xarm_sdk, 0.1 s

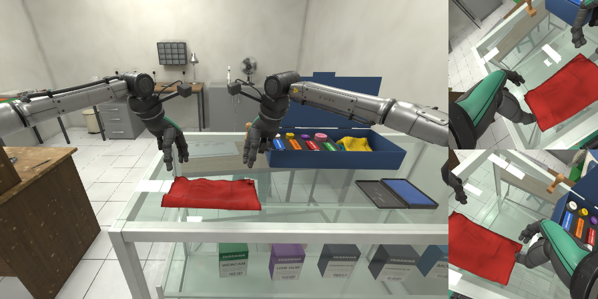R 614 -71 74, -34 21 -92, 94 0 -35, 30, tips 15 24 124, 23 69 126, 6 69 125, -10 40 66, -22 39 59. L 610 130 76, -34 -14 -93, -93 17 31, 80, tips 15 1 124, 23 -94 125, 6 -95 125, -10 -41 67, -21 -39 59. Base. Head 0 23. Camera 130 0 365, 89 0 -46, 0 -100 0
right.set_servo_cartesian([614.4, -71.1, 74.4, -159.1, -11.3, 85.6])
right.set_gripper_position(267)
right.move_thumb(15.2, 23.9, 124.3)
right.move_index(23.4, 69.0, 125.6)
right.move_middle(6.2, 69.0, 125.0)
right.move_ring(-10.2, 39.8, 65.9)
right.move_little(-21.7, 39.1, 59.2)
left.set_servo_cartesian([609.5, 129.6, 76.0, 161.3, -11.0, -96.6])
left.set_gripper_position(712)
left.move_thumb(14.8, 0.6, 124.3)
left.move_index(23.4, -94.4, 125.1)
left.move_middle(6.1, -95.3, 125.3)
left.move_ring(-10.1, -40.6, 66.5)
left.move_little(-21.1, -39.2, 59.4)
base.move(0.0, 0.0, 0.0)
head.move(-0.1, 23.0)

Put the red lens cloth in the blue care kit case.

right.set_servo_cartesian([608.6, -86.2, 92.9, -161.0, -11.4, 85.5])
right.set_gripper_position(269)
right.move_thumb(15.2, 23.2, 124.1)
right.move_index(24.0, 69.6, 126.3)
right.move_middle(6.4, 69.0, 125.0)
right.move_ring(-10.3, 39.7, 65.9)
right.move_little(-20.9, 39.5, 58.4)
left.set_servo_cartesian([604.7, 122.3, 79.2, 163.5, -10.7, -104.0])
left.set_gripper_position(708)
left.move_thumb(14.9, 0.5, 124.3)
left.move_index(23.5, -95.3, 125.0)
left.move_middle(6.2, -95.3, 125.3)
left.move_ring(-10.1, -40.6, 65.9)
left.move_little(-20.7, -39.2, 59.6)
base.move(0.1, -0.1, 0.0)
